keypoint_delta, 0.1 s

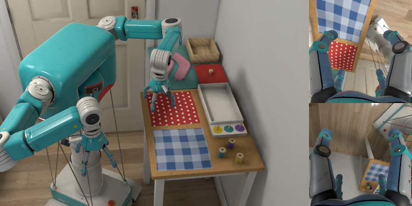R -175 951 773, 0 100 0, 42 0 91, 126, tips 0 -73 123, 72 0 123, 0 72 123, -72 0 123. L 44 1002 1126, 0 100 0, -41 0 -91, 112, tips 0 63 123, 63 0 124, 0 -63 124, -63 0 124. Base. Camera 1282, 2 67 74, 100 -3 0

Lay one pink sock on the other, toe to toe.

R503500500500501500500501501t500500500i500500500m500500500r500500500 L517510540510501512490501489t500494500i489500500m500511500r511500500 B501500502
